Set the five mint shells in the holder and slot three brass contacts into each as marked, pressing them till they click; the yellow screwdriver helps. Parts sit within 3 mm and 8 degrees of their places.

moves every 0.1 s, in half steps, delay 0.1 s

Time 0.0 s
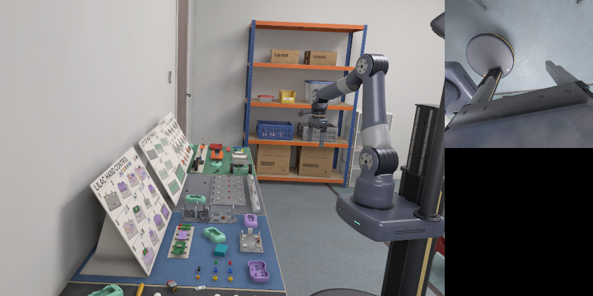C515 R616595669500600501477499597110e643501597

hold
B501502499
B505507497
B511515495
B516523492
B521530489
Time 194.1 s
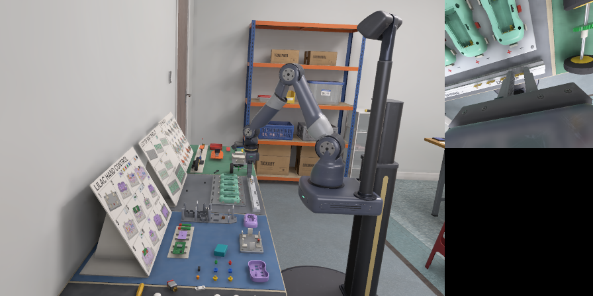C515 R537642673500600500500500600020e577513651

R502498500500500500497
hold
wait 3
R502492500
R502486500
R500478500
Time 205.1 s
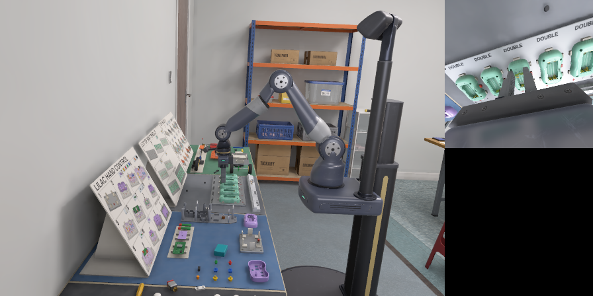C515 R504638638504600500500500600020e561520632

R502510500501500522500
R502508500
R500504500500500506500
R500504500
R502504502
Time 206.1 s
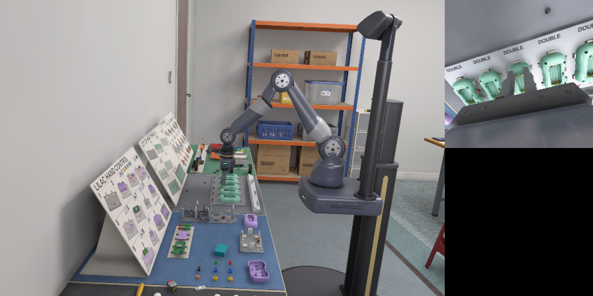C515 R504641638494600500500500600020e563519632

hold
hold
hold
R502498502500500500505
hold
hold
R502500500
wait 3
R512486505
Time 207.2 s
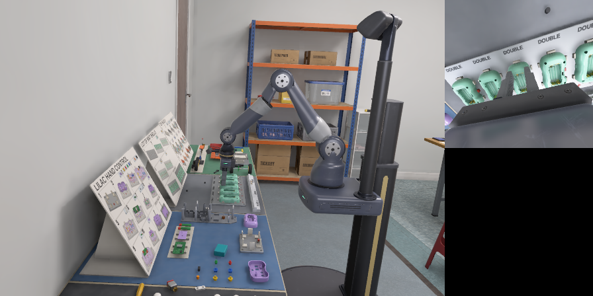C515 R504641638494600500500500600025e563519632

R527476515
R553480527498500498500
R574492538500500496500
R586498546500500494500
R590498548500500494500
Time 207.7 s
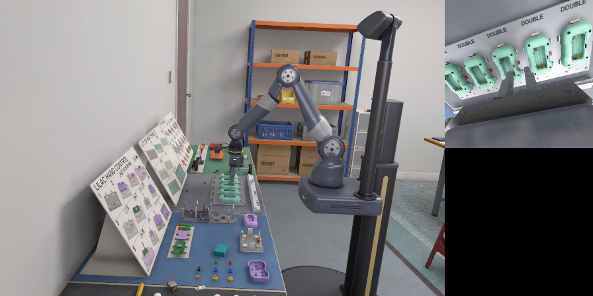C515 R519638646496600500500500600025e572513636

R586498548500500494500
R576500540
R555502529500500496500
R537504518
R516506509
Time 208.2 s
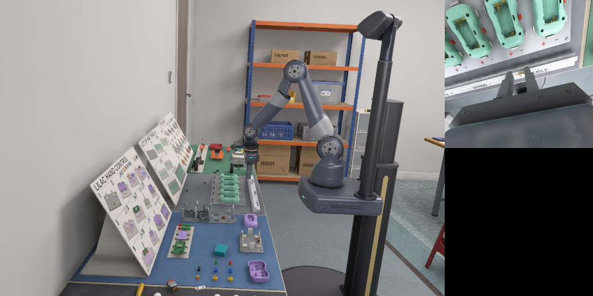C515 R536638656499600499500501600025e579509641

R508506504
hold
hold
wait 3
R498500500
hold
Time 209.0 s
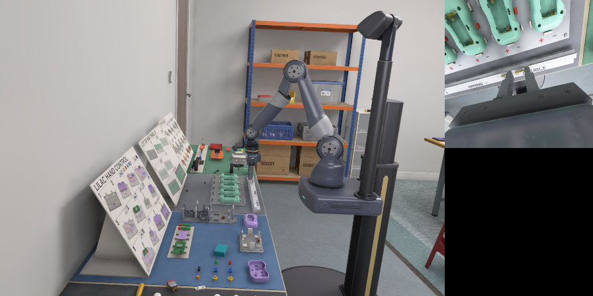C515 R537639656500600500500500600025e579510642

hold
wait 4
R502504500
R500510500
R500514500
R500512500
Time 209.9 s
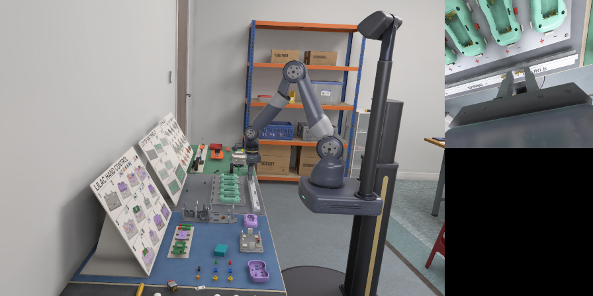C515 R537641656500600500500500600025e577511642

R502506500
hold
hold
R500498500500500500497
hold
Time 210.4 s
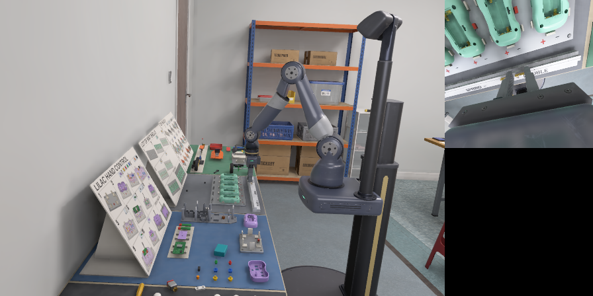C515 R537642656500600500500500600024e577511643

hold
R502500500500500500497
hold
R502500500500500500497
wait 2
R502492500
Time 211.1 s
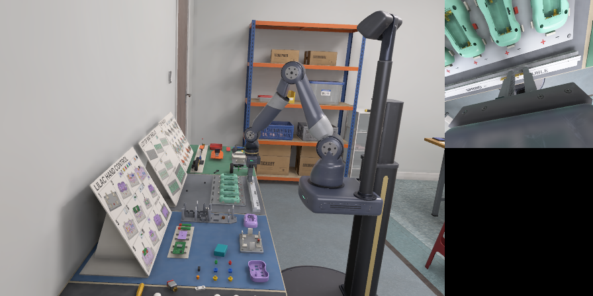C515 R537642656500600500500500600020e577511642

R502486500
R502478502
R498476498
R483480483
R466486464500500498500
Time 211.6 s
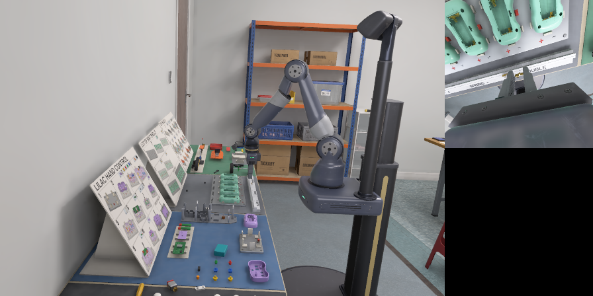C515 R536637655500600500500500600020e580509640

R449492446
R439496435500500498500
R434498427500500498500
R432498427500500498500
R434500429500500498500
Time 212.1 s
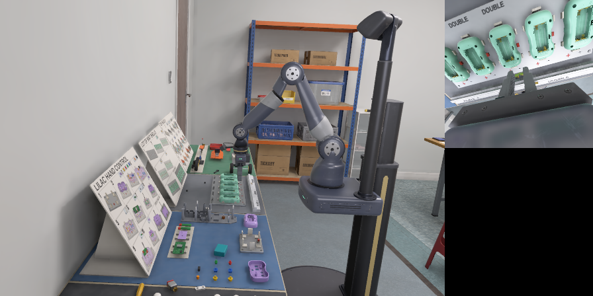C515 R518636635502600500500500600020e571513632

R434500429
R441500435498500498500
R449502444
R464506460
R479508475500500500500
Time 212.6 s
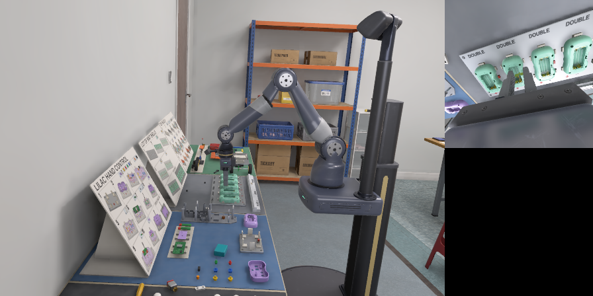C515 R505637621504600500500500600020e562519624

R492506490
R498506498
hold
hold
hold
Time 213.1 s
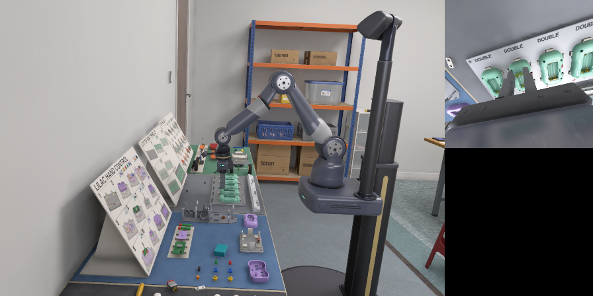C515 R504638619504600500500500600020e561521623

hold
hold
R504498502
hold
R502498502
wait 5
R502504500
R500508502
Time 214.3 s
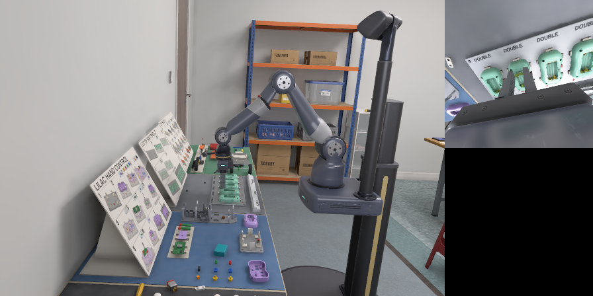C515 R504639619504600500500500600020e561521623

R500506502
R500504502
R500504500
R502504500
R502504500
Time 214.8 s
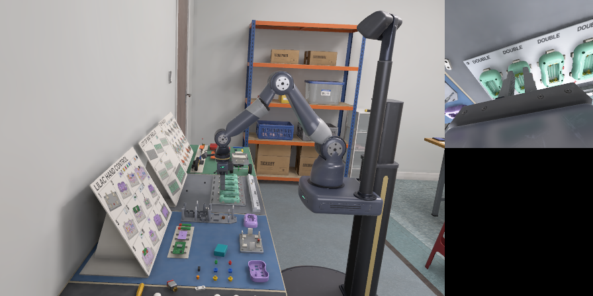C515 R504640619504600500500500600020e560522623

R502506500
hold
hold
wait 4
R502500502500500500505
hold
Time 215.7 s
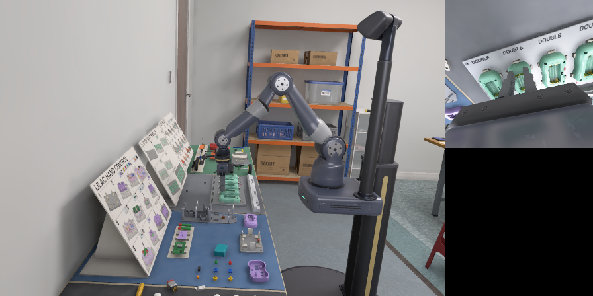C515 R504641619504600500500500600020e559522623

hold
hold
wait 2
R508486508
R521476517
R542480532500500502500
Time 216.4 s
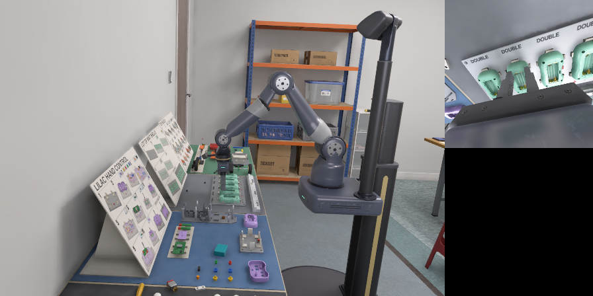C515 R506639621504600500500500600025e562520624

R560492547
R571496559500500502500
R573498561500500504500
R577498562
R575498560500500502500
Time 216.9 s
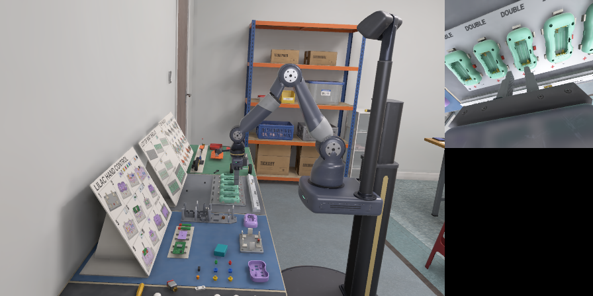C515 R524638636501600500500500600025e572512632

R567498555
R558500547500500502500
R542502532
R527504521
R513506511
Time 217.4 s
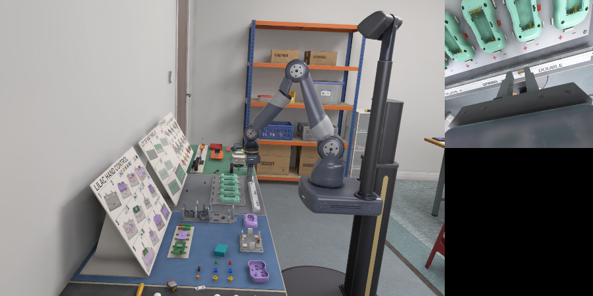C515 R537639647500600500500500600025e579509637

R504506504
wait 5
R500500500
hold
hold
hold
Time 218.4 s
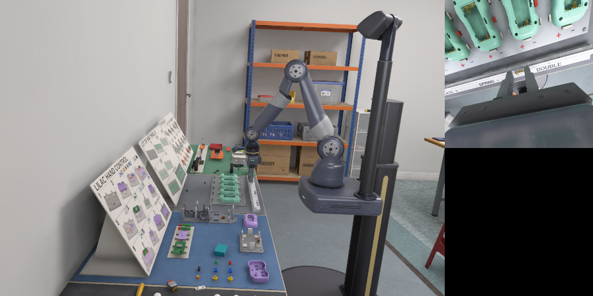C515 R537639648500600500500500600025e579509637

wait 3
R500506500
R500512500
R500512500
R502510500
hold
hold
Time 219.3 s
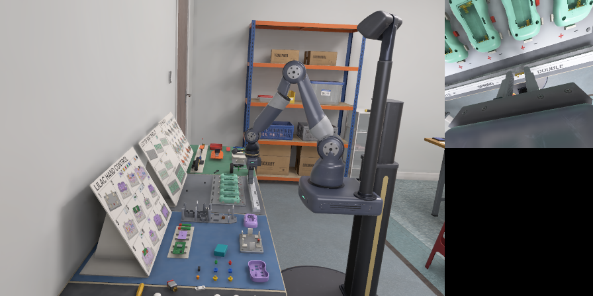C515 R537642648500600500500500600025e576510638

hold
R500500502500500500497
hold
hold
R502498500500500500497
hold
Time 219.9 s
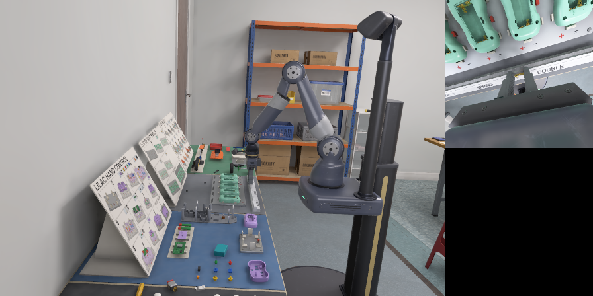C515 R537642648500600500500500600020e576510638

R502500500500500500497
hold
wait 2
R502492500
R500484500
R500476500
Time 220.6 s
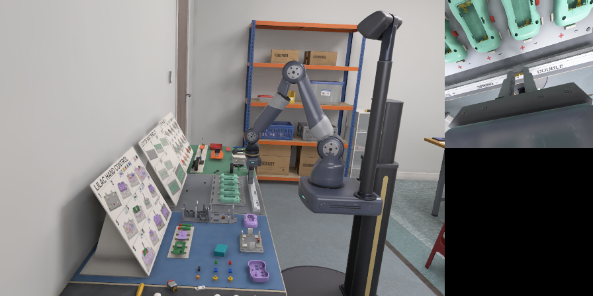C515 R537640648500600500500500600020e577510638

R498476496
R485480479
R468488456
R451492432500500498500
R440494419
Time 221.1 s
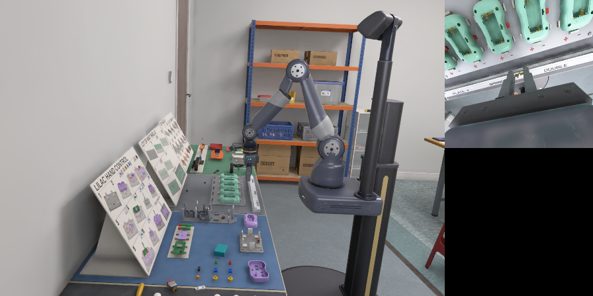C515 R531636639501600500500500600020e578509632

R436498411500500498500
R436500411500500498500
R438500413498500498500
R438500415498500498500
R440500417
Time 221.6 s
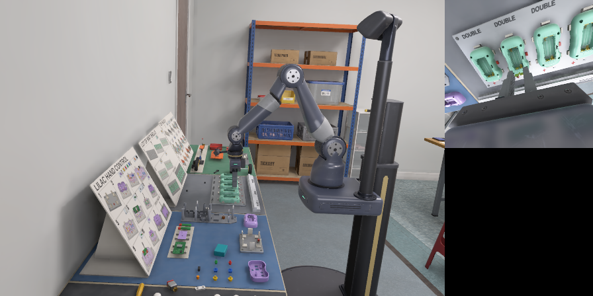C515 R513636615503600500500500600020e568515621

R444502423
R459504442500500500500
R474508463
R487508485498500500500
R498506496
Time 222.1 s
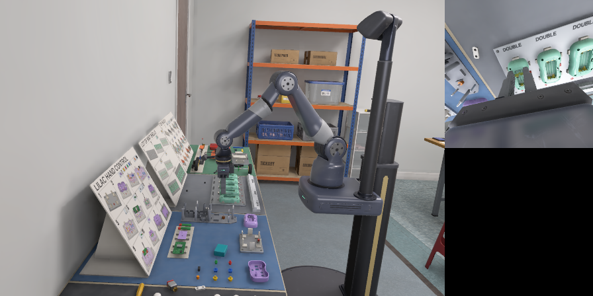C515 R504638600504600500501500600020e561522613

hold
hold
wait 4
R502498504
hold
hold
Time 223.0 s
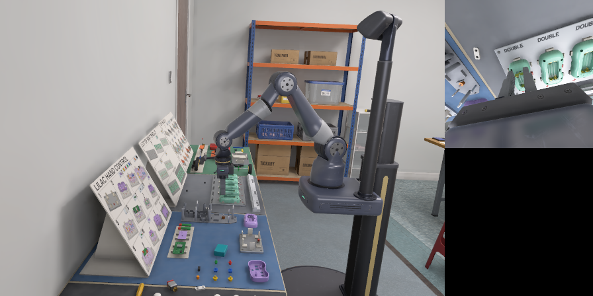C515 R504638601504600500500500600020e561522614

hold
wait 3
R502504500
R502508500
R502508500
R500504502
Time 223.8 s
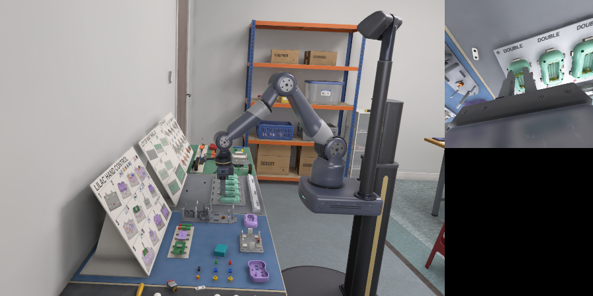C515 R504640601504600500500500600020e560522613

R500502502
R500504502
R502506500
R502506500
hold
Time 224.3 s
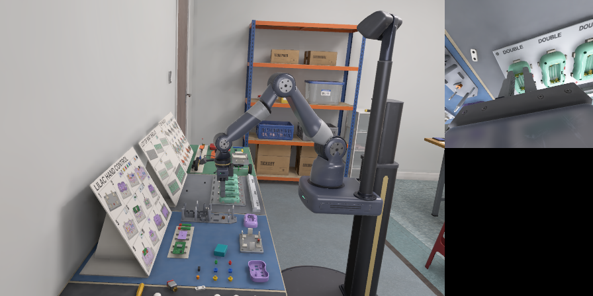C515 R504641601504600500500500600020e559523613

hold
R502498502
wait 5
R502498502500500500505
hold
hold
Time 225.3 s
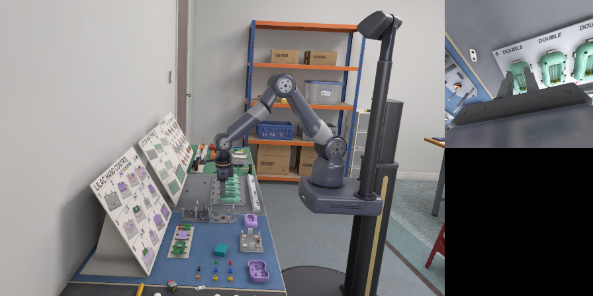C515 R504641601504600500500500600025e559523613

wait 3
R508492500500520500500
R518486499498542502500
R526488499496560504500
R530494499496574504500
R530498499496580504500
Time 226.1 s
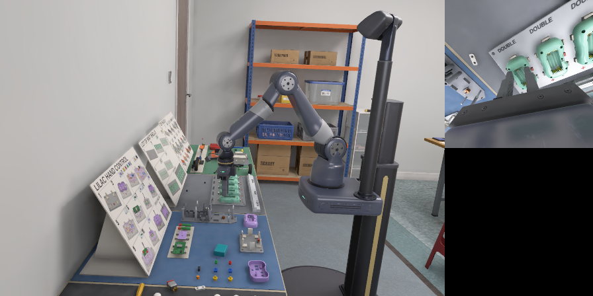C515 R508639600502600497534502594025e564519614

R532498500496582504500
R532498500498580504500
R530498501498580506500
R530500501500582506500
R528498503500578506500
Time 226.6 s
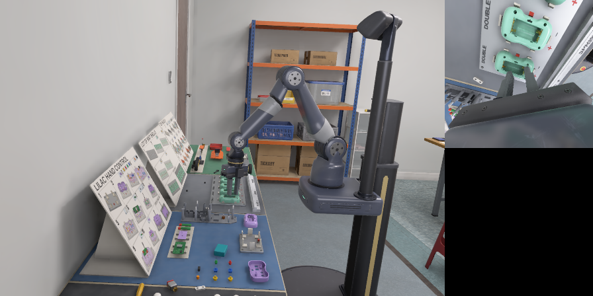C515 R516639600494600496589508544025e570514614

R524500503500566504500
R518502501500548502500
R510504502502528502500
R504504502
R502502502500502500500
